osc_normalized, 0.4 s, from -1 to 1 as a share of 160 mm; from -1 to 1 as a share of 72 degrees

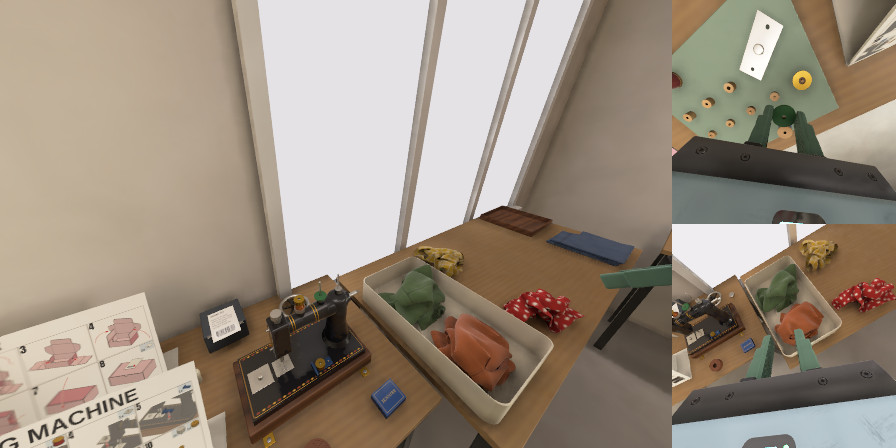R 376 -409 1249, 66 17 -73, 24 -97 -1, 30. L -25 675 903, 0 1 -100, -20 -98 -1, 30. Base. Camera 117 2 1463, 89 2 -45, 2 -100 0

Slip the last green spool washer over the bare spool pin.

[0.000, 0.000, 0.000, 0.000, 0.000, 0.000, 0.46, 0.231, -0.349, 0.561, -0.002, 0.001, -0.043, 0.52, 0.000, 0.000, 0.000]
